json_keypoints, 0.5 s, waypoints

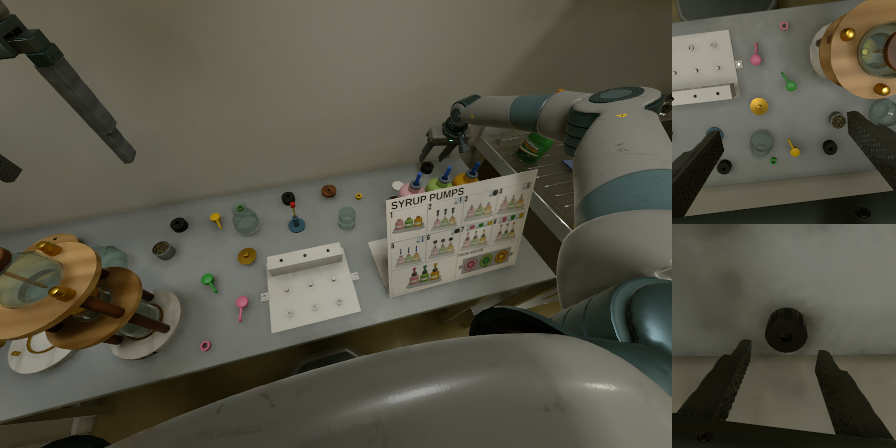R 751 -579 866, 33 -8 -94, 22 97 0, 66. L 454 258 1281, 0 0 -100, 0 100 0, 128. Base. Head -15 55. Camera 126 -20 1488, 55 -15 -82, -26 -97 0
{"right": {"points": [711.3, -570.2, 979.1, 741.1, -621.5, 866.2, 760.4, -537.3, 866.1]}, "left": {"points": [454.7, 257.7, 1400.6, 454.4, 331.7, 1280.7, 454.6, 183.7, 1280.6]}, "base": [0.0, 0.0, 0.000], "head": [-0.263, 0.961]}

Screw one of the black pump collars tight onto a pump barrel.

{"right": {"points": [711.4, -569.9, 931.2, 741.4, -621.3, 818.4, 760.7, -537.2, 818.2]}, "left": {"points": [454.8, 257.8, 1400.6, 454.4, 331.6, 1280.6, 454.6, 183.6, 1280.7]}, "head": [-0.264, 0.961]}
